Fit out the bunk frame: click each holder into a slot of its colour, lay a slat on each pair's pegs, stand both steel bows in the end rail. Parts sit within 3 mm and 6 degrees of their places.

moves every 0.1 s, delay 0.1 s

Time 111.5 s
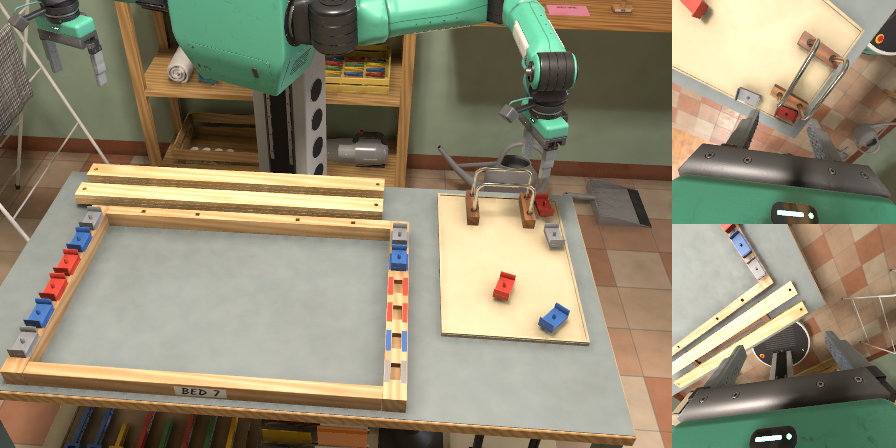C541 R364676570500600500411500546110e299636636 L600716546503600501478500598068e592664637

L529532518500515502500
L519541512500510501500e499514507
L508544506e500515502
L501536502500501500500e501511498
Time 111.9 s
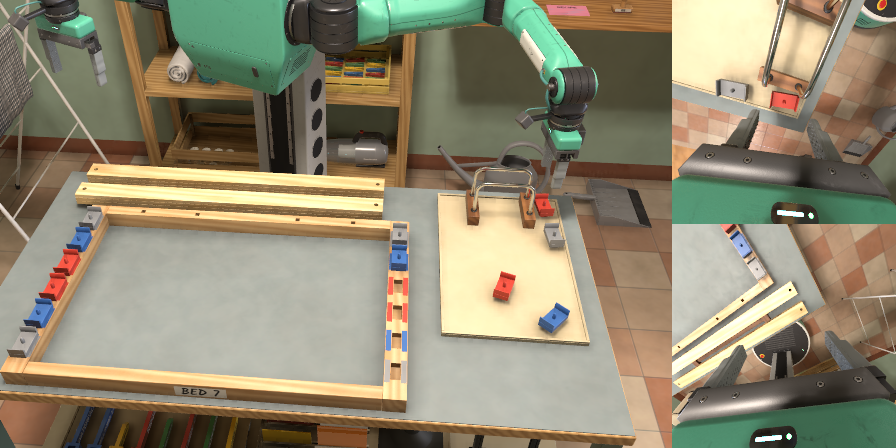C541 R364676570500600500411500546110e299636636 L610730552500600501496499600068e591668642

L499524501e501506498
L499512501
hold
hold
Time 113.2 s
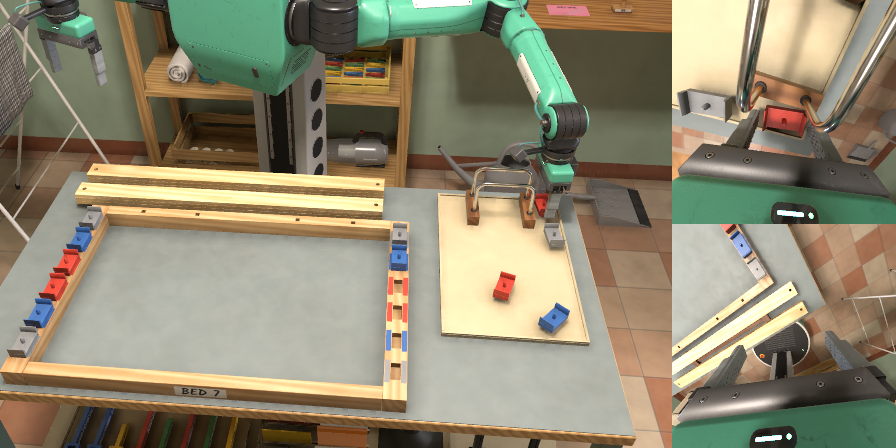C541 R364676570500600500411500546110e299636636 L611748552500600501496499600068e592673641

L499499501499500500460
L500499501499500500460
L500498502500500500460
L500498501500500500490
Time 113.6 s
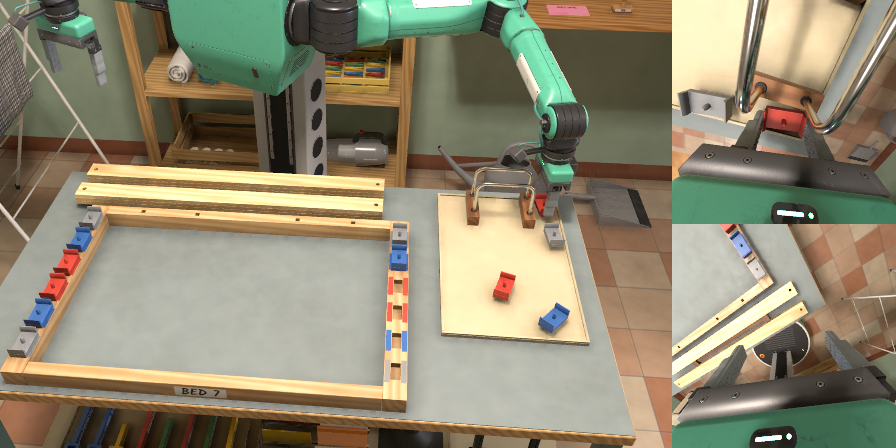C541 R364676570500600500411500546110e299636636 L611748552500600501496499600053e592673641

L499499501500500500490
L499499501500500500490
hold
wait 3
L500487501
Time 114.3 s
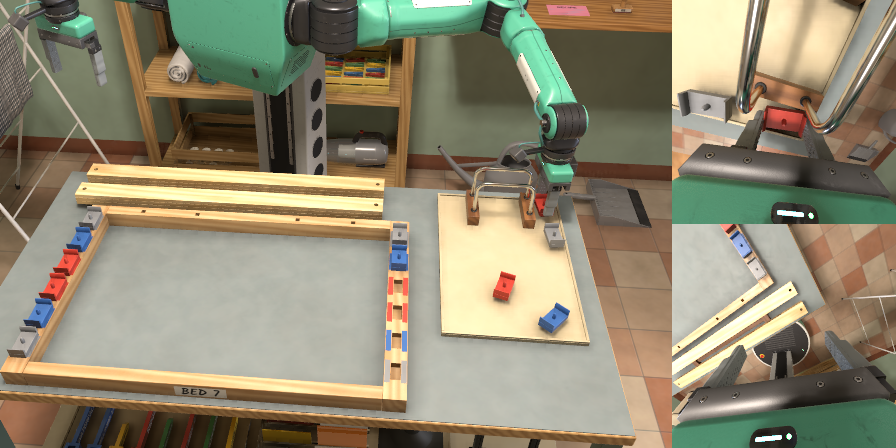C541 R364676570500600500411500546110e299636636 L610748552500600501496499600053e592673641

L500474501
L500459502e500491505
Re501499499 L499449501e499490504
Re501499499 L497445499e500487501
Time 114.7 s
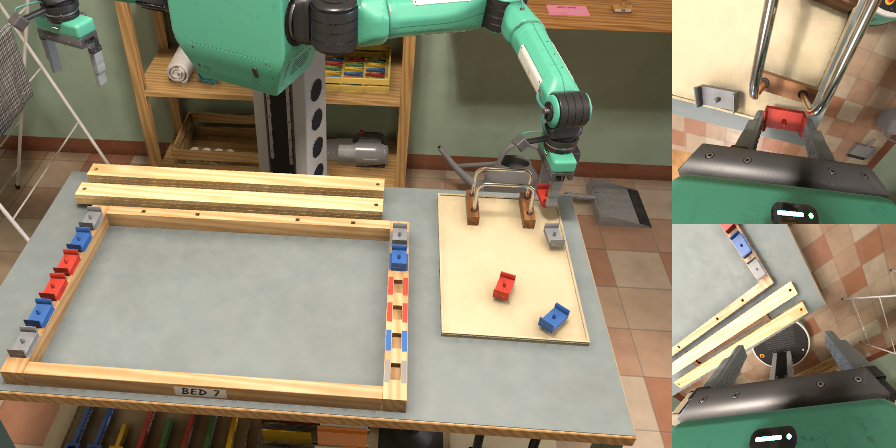C541 R364676570500600500411500546110e299636636 L611736552500600501496499600053e591670643

L492447496e500485497
L481455487e502489489
L469467478500501500500e504494479
L460481471500502500500e505497472
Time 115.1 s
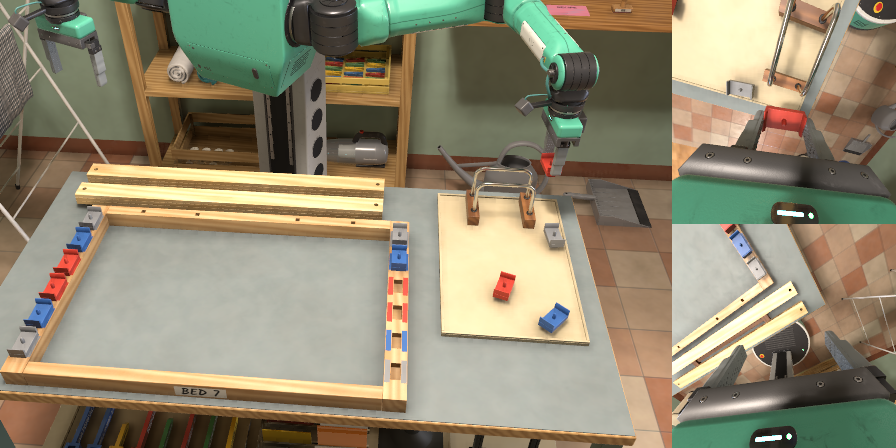C541 R364676571500600500411500546110e299636636 L607717549500600500496500600053e591666641

L456494469500502500500
L455498468500502500500
L455499469e503502465
L455499469499502501500
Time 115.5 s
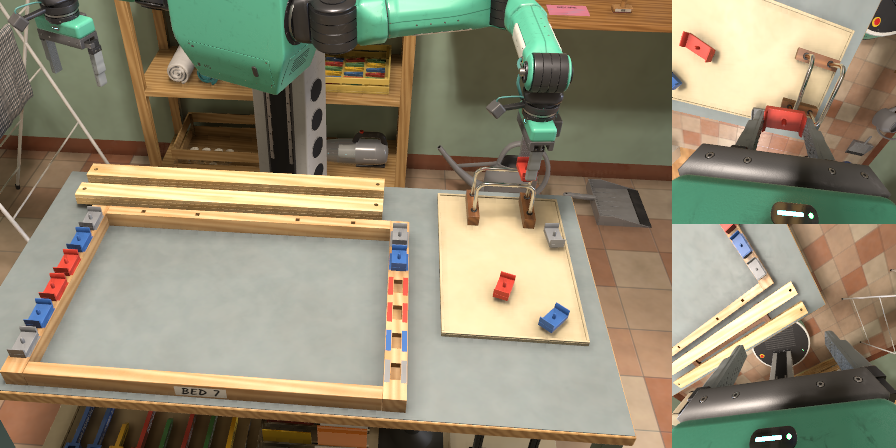C541 R364676570500600500411500546110e299635636 L587713534501600501499499600053e594664625

L455499468499502501500
L455499468500502500500
L455499468500502500500e496504455
L455499468e494506455
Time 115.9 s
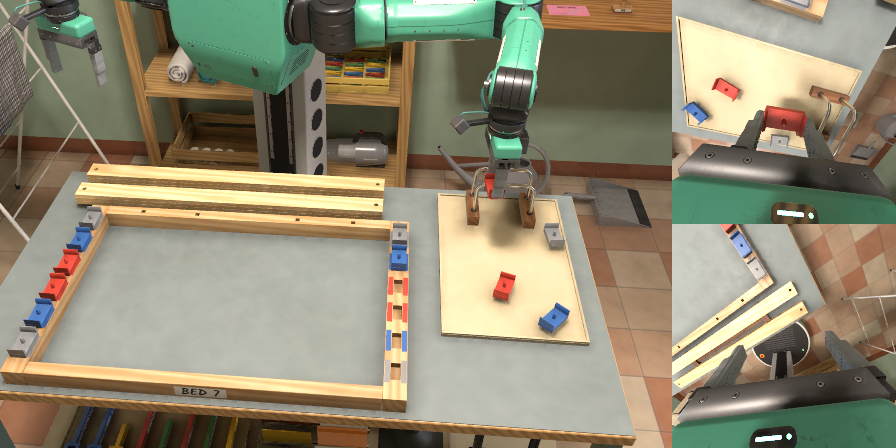C541 R364676570500600500411500546110e299635636 L568713520500600501502499600053e593665607

L455498468499502500500e491508452
L456498469500502500500
L455498469500502500500
L455499468499502500500
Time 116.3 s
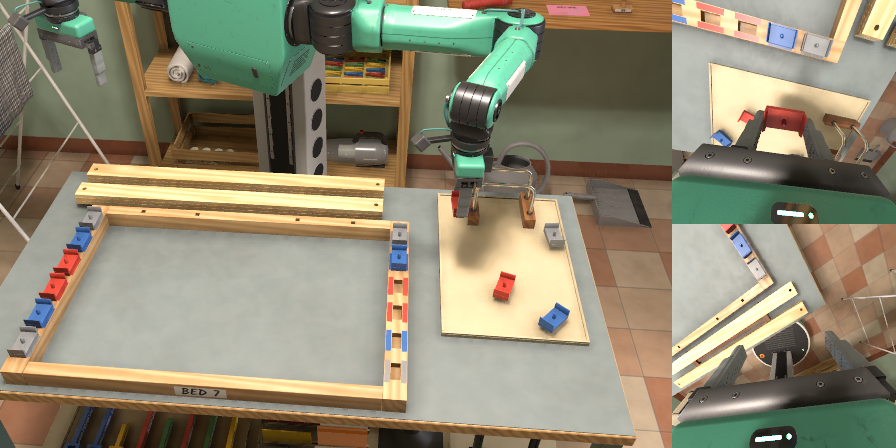C541 R364676570500600500411500546110e299636636 L552713508500600501504499600053e590667592

L455500469499502500500
L457506470
L461514473500502500500
L472527481
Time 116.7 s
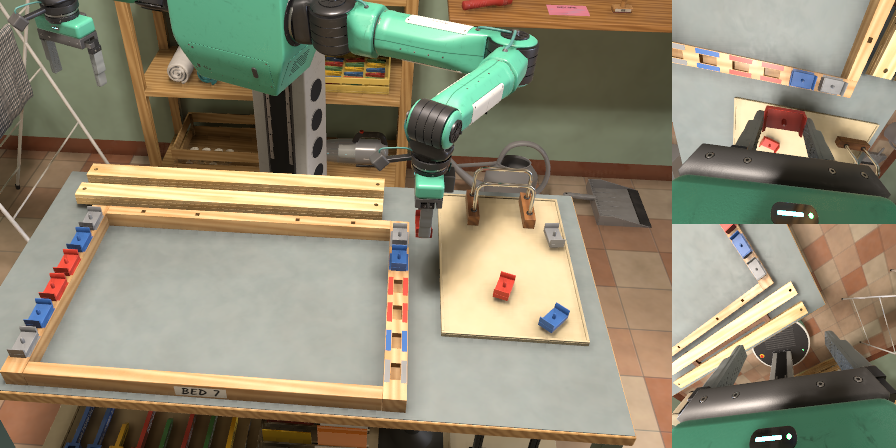C541 R364676570500600500411500546110e299636636 L531715492500600501507499600053e580670568

L483538489
L493542496
L498539500
L500531501
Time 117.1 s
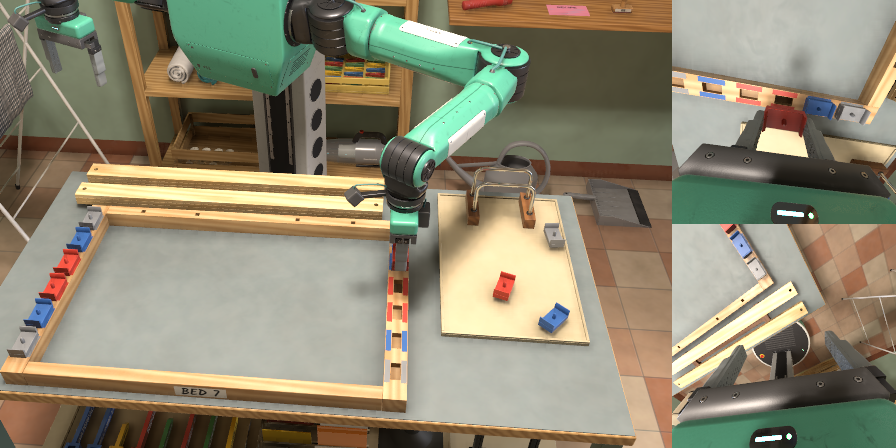C541 R364676570500600500411500546110e299636636 L525729488501600501508499600053e577672564

L499520501
L499510502
L500502502
hold
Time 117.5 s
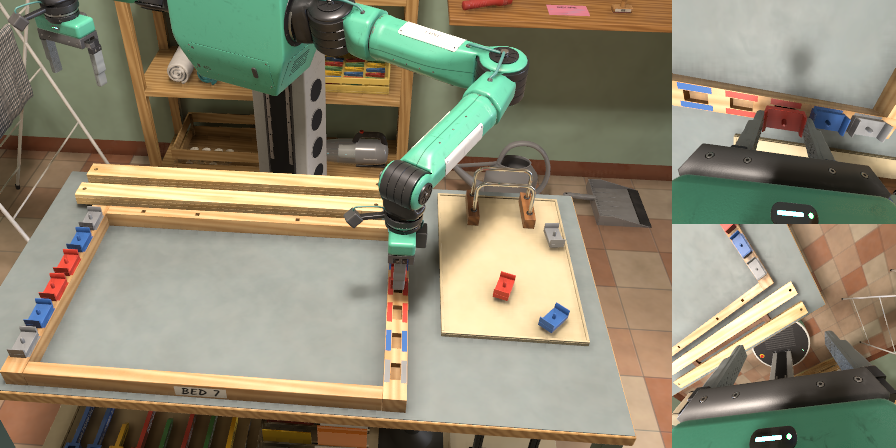C541 R364676570500600500411500546110e299636636 L525739488501600501508499600053e577673564

hold
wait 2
L499500501
L499502501
L500504501
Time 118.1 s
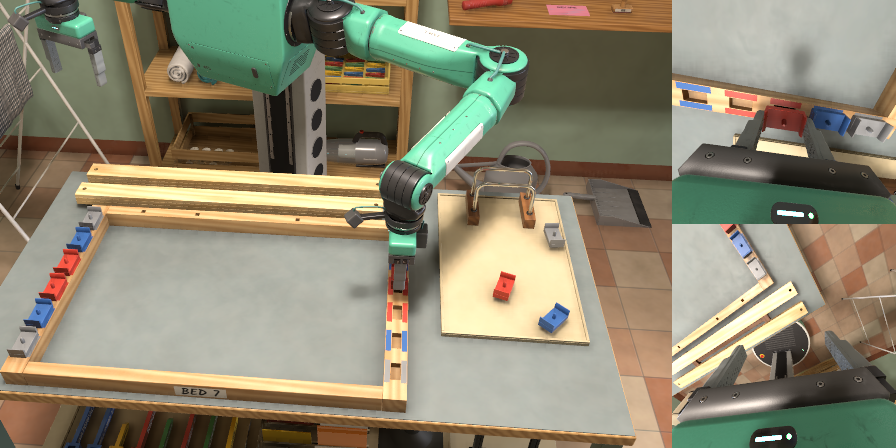C541 R364676570500600500411500546110e299636636 L525739488501600501508499600053e577673564

L500505501
L500507501
L499508502
L500513502
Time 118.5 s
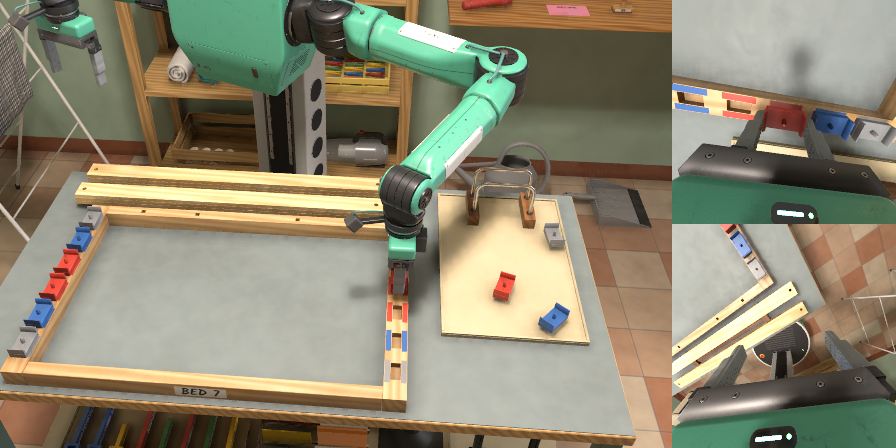C541 R364676570500600500411500546110e299636636 L525741487500600500508499600053e577674564

L500518501
L500515501
L500510501
L500504501
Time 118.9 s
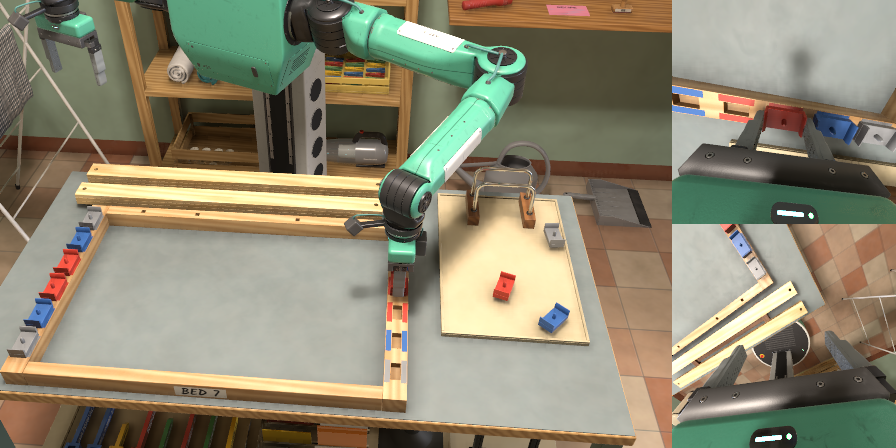C541 R364676571500600499411500546110e299636636 L525744488501600500508500600053e576674563

L500498501
L500496501
hold
hold
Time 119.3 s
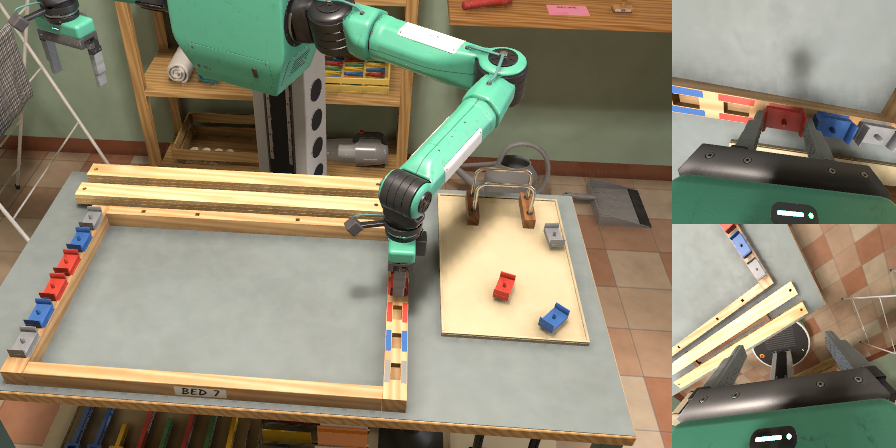C541 R364676570500600500411500546110e299636636 L525744488500600500508500600053e577674564

hold
L499498502
hold
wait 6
L500498501500500500510
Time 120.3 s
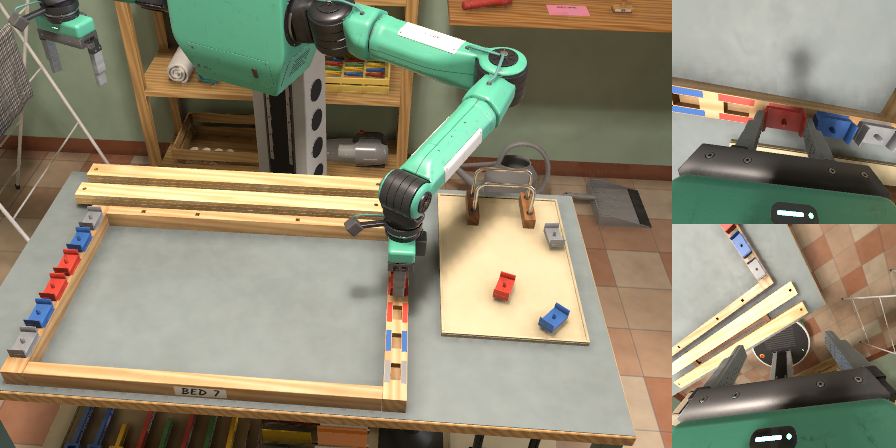C541 R364676570500600500411500546110e299636636 L525744488501600500508500600053e577674564

L500498501500500500506
hold
L500491502
L501479502
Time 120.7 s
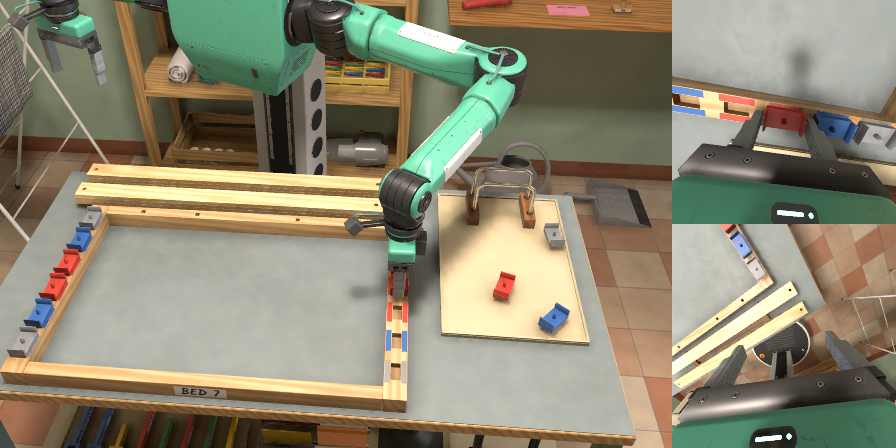C541 R364676570500600500411500546110e299636636 L525743488501600500508500600059e577674564

L508474501500495500500
L517480502500487500500
L525488502500482500500
L527494502500481500500
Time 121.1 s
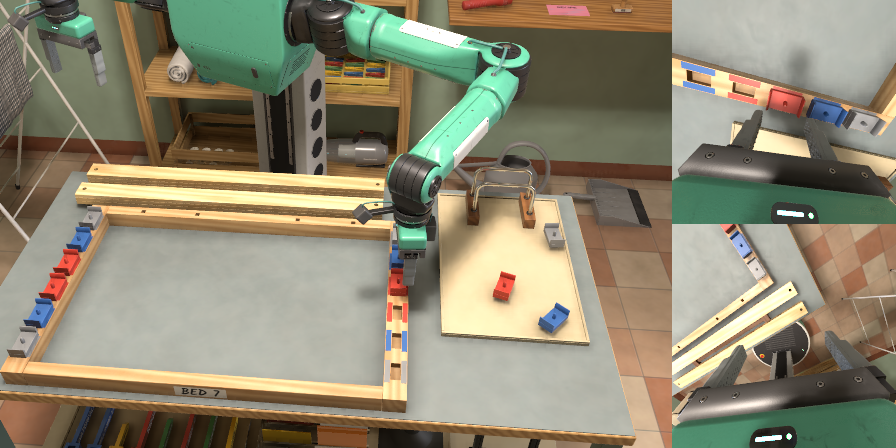C541 R364676570500600500411500546110e299636636 L530735488500600500496500600059e578672566

L527498502500482500500
L527499502500482500485
L527499502500481500500
L527499502500481500500
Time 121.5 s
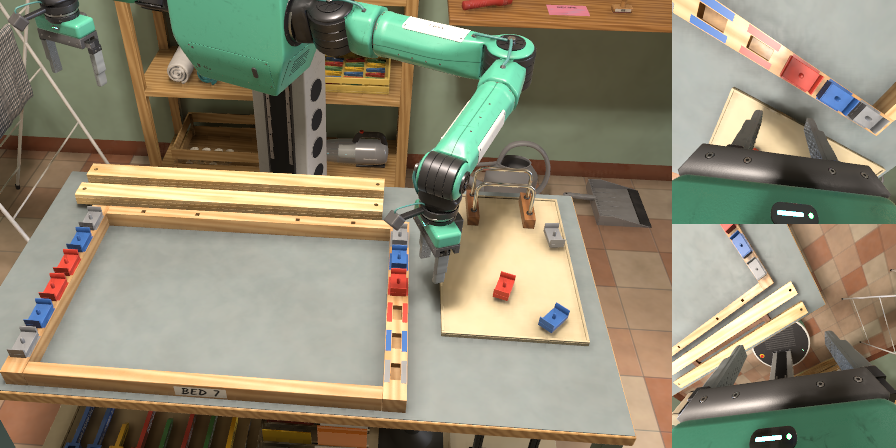C541 R364676570500600500411500546110e299636636 L543734488500600501466500594044e582670572

L527499502500481500500
L527498502500482499500
L527498502500482499500
L526499502500482500500
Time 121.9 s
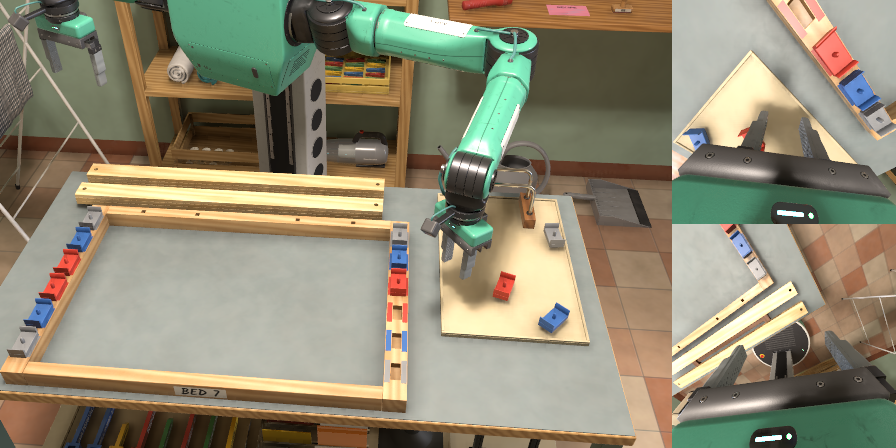C541 R364676570500600500411500546110e299636636 L553734488500600501445500584044e583669575

L527499502499481500500
L527499502499481500500
L527499502500481500500
L527501502500482500500
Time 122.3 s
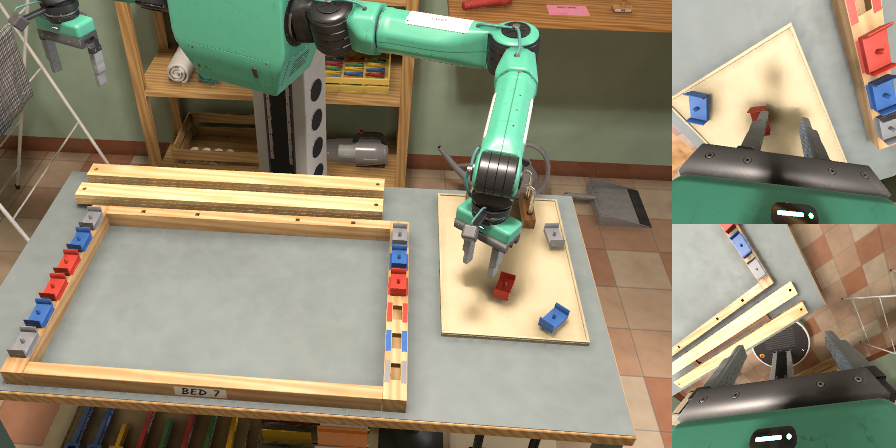C541 R364676570500600500411500546110e299636636 L566734489500600500422500562044e585667580

L525504502500483499500
L523507502500484499500
L517510501500487500500
L511512501500492500500
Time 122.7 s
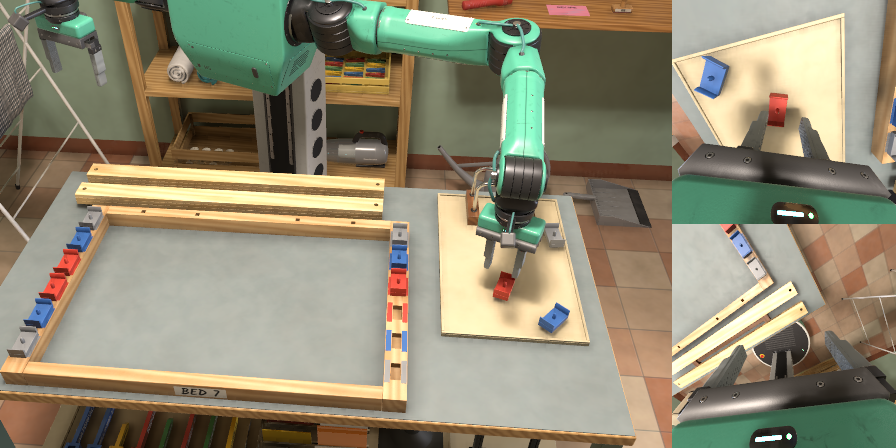C541 R364676570500600500411500546110e299636636 L575737489500600501411500545044e586666581

L505510501
hold
hold
hold
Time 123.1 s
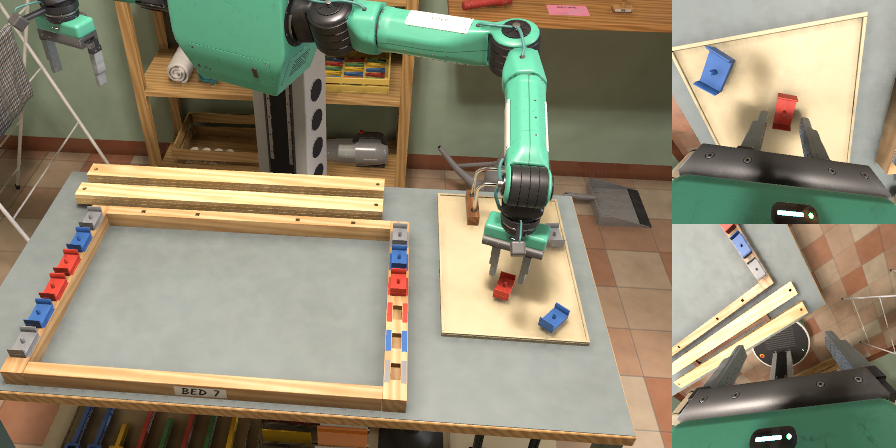C541 R364676570500600500411500546110e299636636 L577741489500600501409500540044e586666580

hold
L499509501
L499518501
L500521502
L500516502
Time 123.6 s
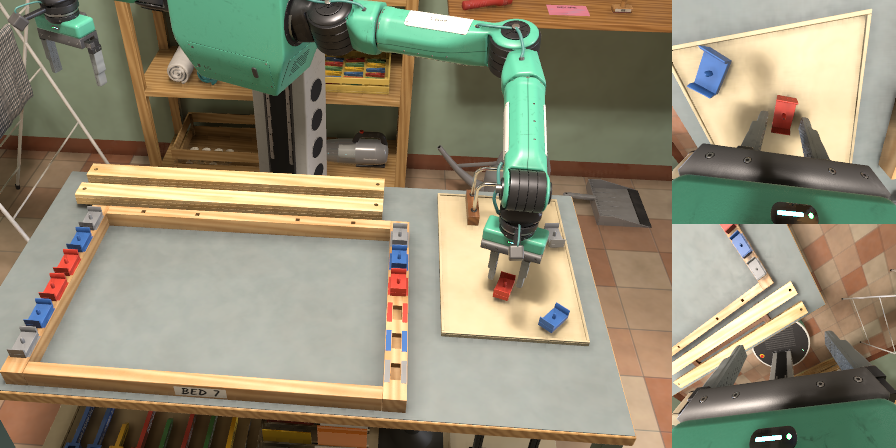C541 R364676570500600500411500546110e299636636 L577746489500600501409500541044e585667579

L500508501
hold
hold
L500498502499500500460
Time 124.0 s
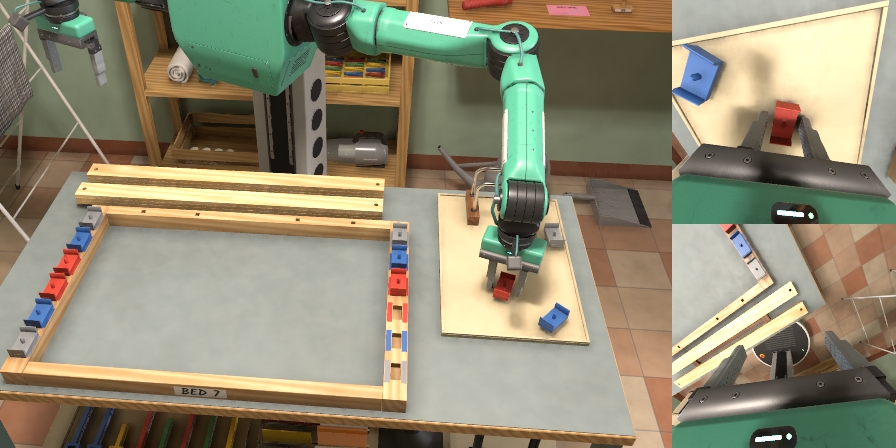C541 R364676570500600500411500546110e299636636 L577749489500600501409500541044e585667578

L500498502499500500460
L500499501500500500462
L499499501
hold
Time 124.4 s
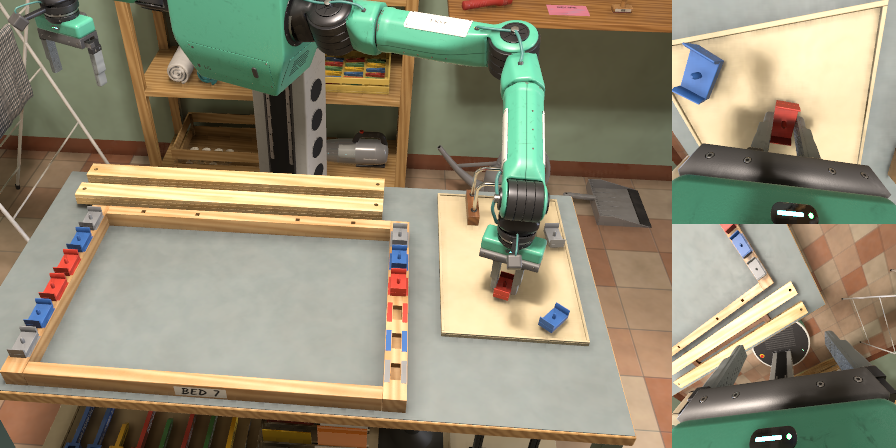C541 R364676570500600500411500546110e299636636 L577749489500600500409500541029e585667578

hold
hold
L500488501
L498476501
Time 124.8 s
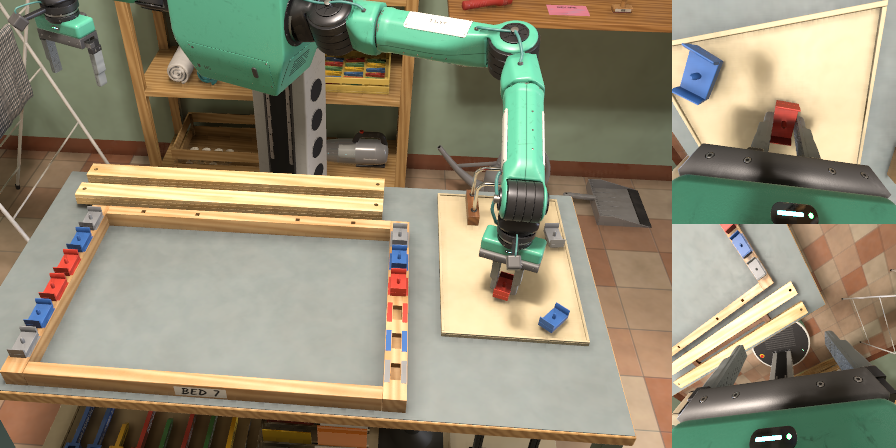C541 R364676570500600500411500546110e299636636 L577748489500600501409500541029e585667579

L491463498500498500500e502502503
L482459495500497500500
L468467490500495500500
L457481487500492500500
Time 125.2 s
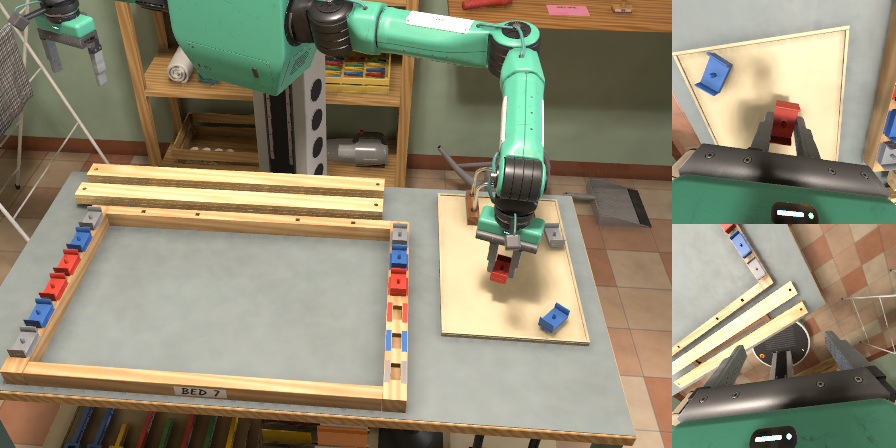C541 R364676571500600500411500546110e299636636 L572735488500600500407500538029e585667580

L450492484500491500500
L449497484500491500500
L449499484500491500500
L449499485500491500500
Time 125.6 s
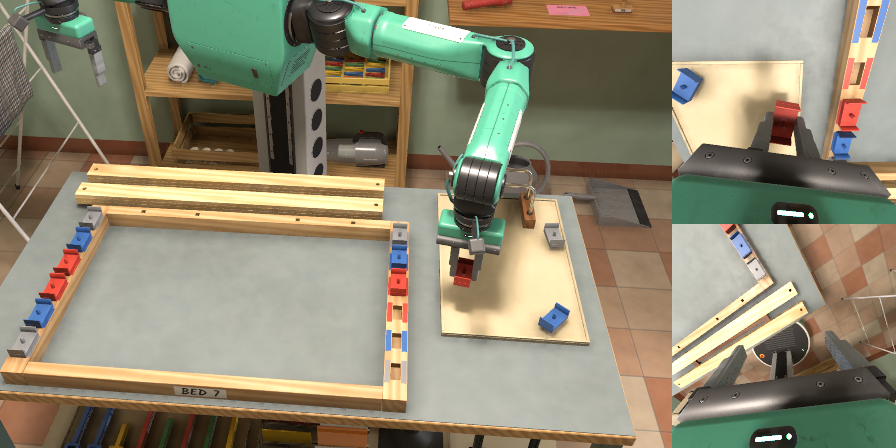C541 R364676570500600500411500546110e299636636 L549732479501600501403500524029e579672568

L449499484500491500500
L451501485500491500500
L457509487500492500500
L466515490499494500500e482507479
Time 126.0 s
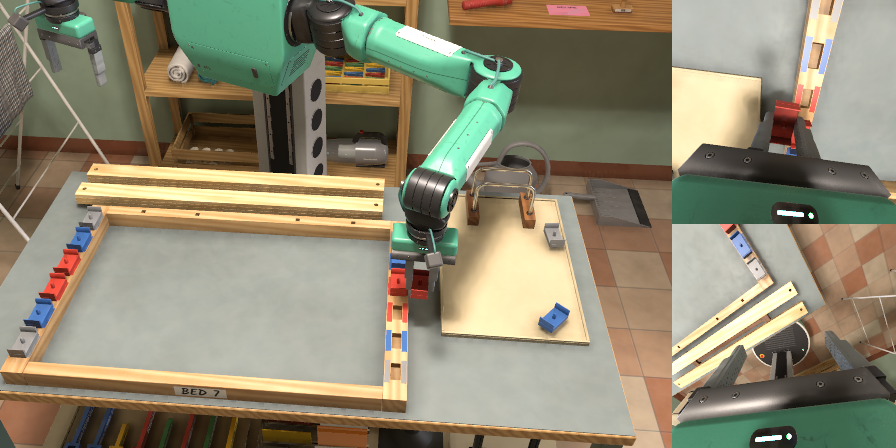C541 R364676570500600500411500546110e299636636 L531733473501600501401500513029e573675558

L480517495e488503486
L491514498e494503494
L498509501500499501500
hold
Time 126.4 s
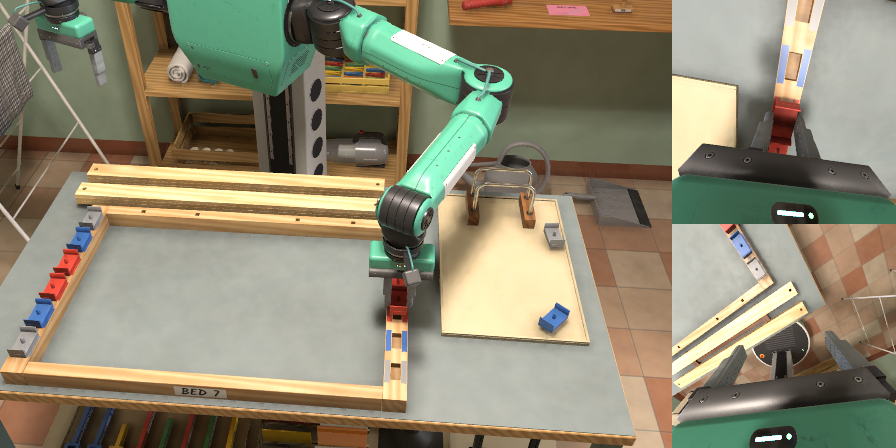C541 R364676570500600500411500546110e299636636 L523740471501600500400501509029e568677553

hold
hold
L499500501
L499502501499500499500
L500504501
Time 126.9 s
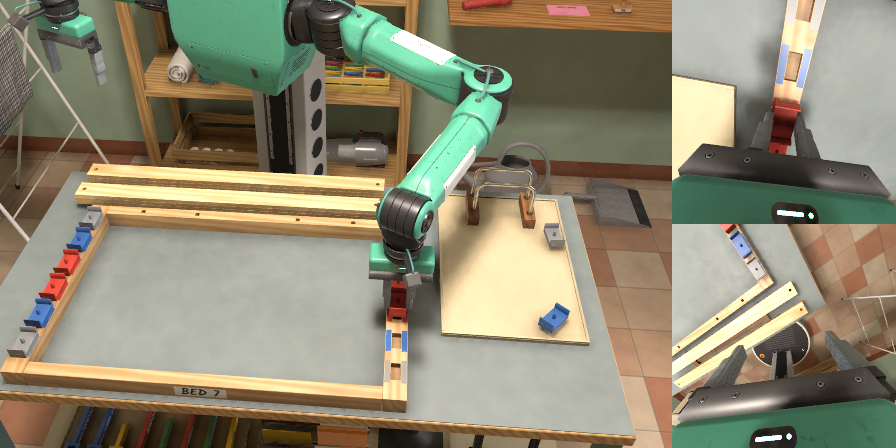C541 R364676570500600500411500546110e299636636 L523741471500600500400500508029e568678553

L500505501499500500500
L500506501
L500508501
L499513501
